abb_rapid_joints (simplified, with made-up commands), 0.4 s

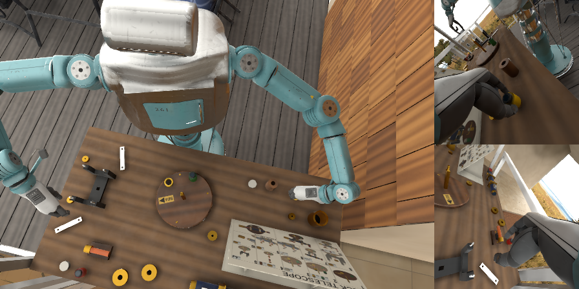R joints 70 95 -66 120 94 -50 -5, 414 -380 226, 0 0 -100, 87 50 1, 27, tips 15 18 124, 15 76 125, 6 43 74. L joints 55 59 -59 56 112 -86 -111, 434 446 42, 0 1 -100, 14 99 1, 14, tips 15 -26 124, 16 -68 125, 6 -44 71. Torso joints 324. Base. Camera 577 82 1122, -34 6 -94, 10 99 2
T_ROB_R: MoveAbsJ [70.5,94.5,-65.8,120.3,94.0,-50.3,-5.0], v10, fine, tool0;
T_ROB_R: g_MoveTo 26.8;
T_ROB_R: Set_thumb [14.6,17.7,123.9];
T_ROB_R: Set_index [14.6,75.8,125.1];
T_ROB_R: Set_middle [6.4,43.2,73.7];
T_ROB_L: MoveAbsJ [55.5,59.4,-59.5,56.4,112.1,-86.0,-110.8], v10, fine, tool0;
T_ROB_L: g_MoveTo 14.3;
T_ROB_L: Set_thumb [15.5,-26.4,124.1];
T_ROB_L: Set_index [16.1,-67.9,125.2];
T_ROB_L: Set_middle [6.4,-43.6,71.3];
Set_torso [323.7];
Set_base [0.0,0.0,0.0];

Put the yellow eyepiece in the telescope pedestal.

T_ROB_R: MoveAbsJ [70.4,94.6,-65.8,120.3,94.0,-50.3,-5.0], v10, fine, tool0;
T_ROB_R: g_MoveTo 26.7;
T_ROB_R: Set_thumb [14.7,18.3,123.9];
T_ROB_R: Set_middle [6.5,43.2,73.8];
T_ROB_L: MoveAbsJ [56.3,61.1,-58.8,59.3,112.3,-87.0,-108.6], v40, fine, tool0;
T_ROB_L: g_MoveTo 0.0;
T_ROB_L: Set_thumb [16.2,-37.9,121.6];
T_ROB_L: Set_index [17.2,-56.6,122.6];
T_ROB_L: Set_middle [6.4,-43.7,67.3];
Set_base [-0.2,0.2,0.0];
